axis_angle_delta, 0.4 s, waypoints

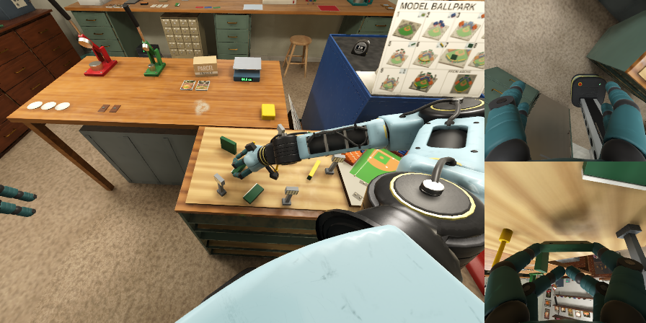R 448 -239 67, 62 27 -74, -40 91 -1, 68, tips 18 -40 131, 19 44 131, -19 8 126, -19 -8 125. L 466 307 248, 0 0 -100, 0 -100 0, 112, tips 19 66 131, 19 -66 131, -19 -66 131, -19 66 131. Base. Head -32 53. Camera 116 -40 580, 51 -32 -80, -53 -85 0

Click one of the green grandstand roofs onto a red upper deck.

right position: -0.7 0.0 -0.3; rotation: 0.46 -0.88 0.10 9.9; gripper: 5.3; thumb: 0.0 1.5 -0.2; index: 0.0 -2.6 -0.3; middle: 0.0 0.0 -0.1; ring: 0.0 0.0 0.0
left position: 0.0 0.0 0.0
base: 0.0 0.0 0.0
head: 0.1 0.0
